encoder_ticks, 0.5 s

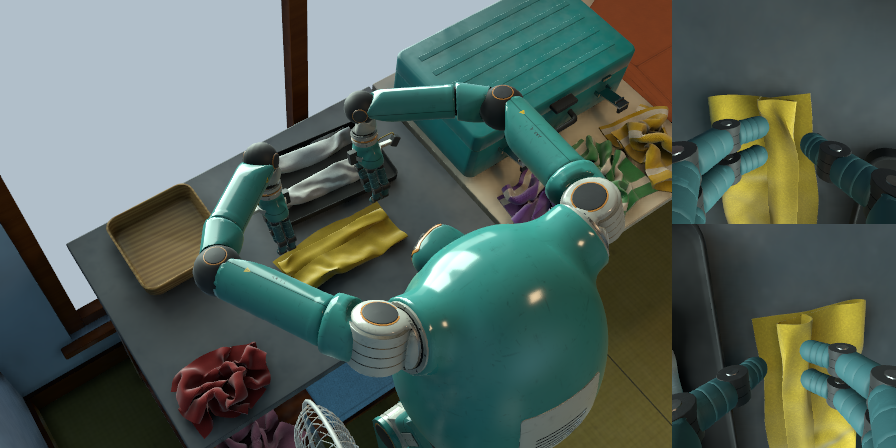R joints 86 31 -76 69 99 -91 -123, 462 -56 852, -33 2 -95, -94 4 33, 23, tips 0 -21 145, 12 19 146, -12 19 147. L joints 78 49 -72 83 -85 94 46, 452 196 854, -32 2 -95, 95 -4 -32, 22, tips 0 20 145, 12 -19 146, -12 -19 146. Torso joints 475. Base. Camera -393 620 2466, 43 -29 -85, -53 -85 2
3023,2396,1182,2836,3175,1017,650,23,0,-21,145,12,19,146,-12,19,147,2937,2611,1231,2989,1084,3116,2574,22,0,20,145,12,-19,146,-12,-19,146,475,0,0,2048

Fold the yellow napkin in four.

3029,2405,1185,2860,3170,1019,674,23,0,-20,145,12,19,146,-12,20,147,2940,2622,1235,3008,1082,3114,2578,22,0,21,146,12,-19,146,-12,-19,146,475,0,0,2048
